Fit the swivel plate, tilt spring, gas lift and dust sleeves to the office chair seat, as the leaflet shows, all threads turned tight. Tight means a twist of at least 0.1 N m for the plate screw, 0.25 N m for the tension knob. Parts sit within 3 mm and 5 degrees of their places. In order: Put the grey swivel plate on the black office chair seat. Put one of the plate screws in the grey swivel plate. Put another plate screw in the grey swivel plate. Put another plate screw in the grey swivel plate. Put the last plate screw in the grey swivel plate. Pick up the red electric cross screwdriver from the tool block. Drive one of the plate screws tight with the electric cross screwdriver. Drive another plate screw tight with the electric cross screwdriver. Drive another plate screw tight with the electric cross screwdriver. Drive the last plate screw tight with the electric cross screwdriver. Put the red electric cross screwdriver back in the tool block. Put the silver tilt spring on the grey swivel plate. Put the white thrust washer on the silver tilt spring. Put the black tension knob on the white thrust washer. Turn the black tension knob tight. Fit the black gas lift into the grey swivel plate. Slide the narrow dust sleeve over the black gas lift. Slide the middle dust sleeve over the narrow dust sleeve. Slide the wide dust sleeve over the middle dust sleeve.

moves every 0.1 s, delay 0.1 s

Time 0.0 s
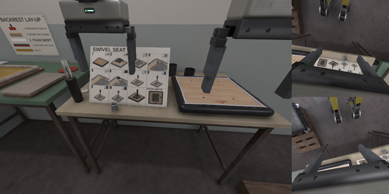C533 R543526292500600500401500515110e602484253 L479526317500600500401500515110e417483283 E508533

hold
R500499500 L500499500
R500495500e500495500 L500495500e500495500
R500490500e500490500 L500490500e500490500
R500486500e500485500 L500486500e500485500
R500482500e500482500 L500482500e500482500
R500478500e499480500 L500477500e501480500
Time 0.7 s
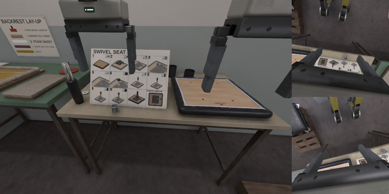C533 R544525292500600500401500515110e602484252 L479525317500600500401500515110e417483283 E508533

R500475500e499479500 L500475500e501479500
R500476500e499479500 L500477500e501479500
R500479500e500480500 L500480500e500480500
R500481500e500480500 L500481500e500480500
R500480500e500480500 L500480500e500480500
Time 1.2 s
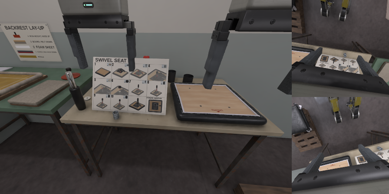C533 R544524292500600500401500515110e602484252 L479524317500600500401500515110e417483283 E508533

R500481500e500480500 L500481500e500480500
R500480500e500480500 L500480500e500480500
R500481500e500480500 L500480500e500480500
R500480500e500480500 L500480500e500480500
R500481500e500480500 L500481500e500480500
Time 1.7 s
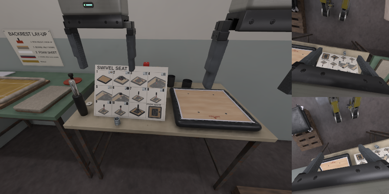C533 R544524292500600500401500515110e602484252 L479524317500600500401500515110e417483283 E508533

R500481500e500480500 L500481500e500480500
R500480500e500480500 L500480500e500480500
R500479500e500480500 L500479500e500480500
R500481500e500480500 L500481500e500480500
R500481500e500481500 L500481500e500480500
